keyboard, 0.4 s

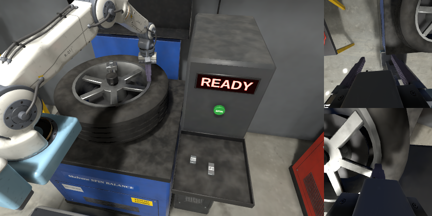R -67 557 799, 0 100 3, 100 0 -1, 0. L -723 314 730, 0 100 0, 98 0 -19, 80. Camera 570, 0 69 72, 100 0 0

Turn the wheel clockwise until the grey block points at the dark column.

R> a32 f1 s77 e13
